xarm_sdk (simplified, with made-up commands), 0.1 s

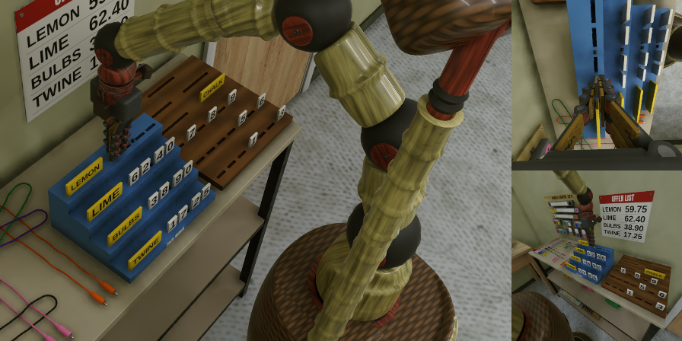R 569 183 160, 0 0 -100, -97 -22 0, 5. Camera -227 766 1302, 39 -52 -76, -66 -73 17
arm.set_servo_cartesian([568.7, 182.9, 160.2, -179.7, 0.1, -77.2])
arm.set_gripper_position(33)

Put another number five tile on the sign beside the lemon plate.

arm.set_servo_cartesian([569.0, 183.1, 158.5, -179.7, 0.0, -77.2])
arm.set_gripper_position(110)
